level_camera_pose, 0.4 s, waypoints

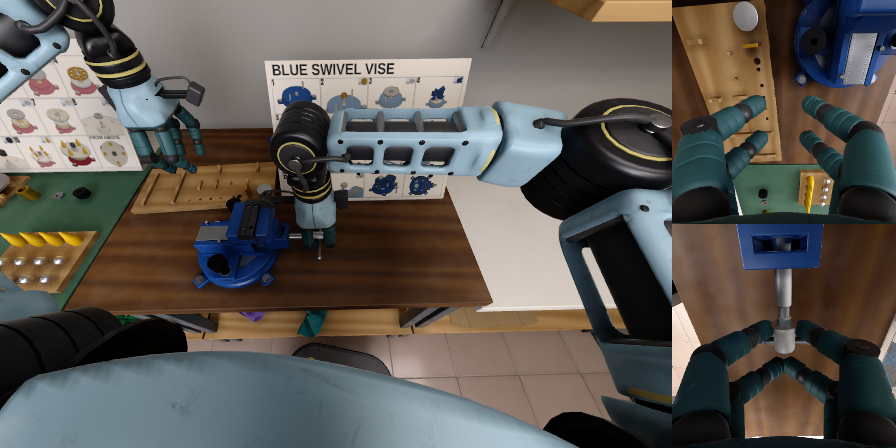R -27 389 234, 6 100 0, 0 0 100, 15, tips 19 -15 130, 19 16 130, -19 5 127, -19 -6 126. L -279 275 332, 0 100 0, 1 0 -100, 30, tips 19 23 131, 19 -23 131, -19 -23 131, -19 23 131. Base. Camera 455, 0 83 56, 100 0 0
R493597309506600500500500600015t500500500i500500500m500500500r500500500 L430569333500600500501500400030t500500500i500500500m500500500r500500500 B500500500

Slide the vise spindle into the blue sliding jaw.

R491597308506600500500500600000t500515494i500476489m500488494r500513493 L430569333500600500501500400029
